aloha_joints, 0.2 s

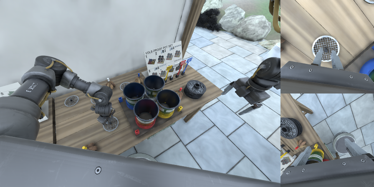R joints 124 -8 131 115 45 17 58, 461 -410 315, 0 0 -100, -94 -34 0, 110. L joints 78 31 -125 117 -65 -31 62, 374 274 60, 6 14 -99, 92 -40 -1, 28. Torso joints 824. Base. Camera 124 10 752, 59 9 -80, 14 -99 0
[1.370, 0.538, -2.187, 2.042, -1.132, -0.540, 1.076, 0.25, 2.172, -0.139, 2.294, 2.013, 0.783, 0.301, 1.018, 1.00, 0.824, 0.000, 0.000, 0.000]

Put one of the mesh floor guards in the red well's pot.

[1.370, 0.536, -2.187, 2.043, -1.132, -0.541, 1.079, 0.25, 2.172, -0.139, 2.294, 2.012, 0.783, 0.302, 1.018, 1.00, 0.824, 0.000, 0.000, 0.000]
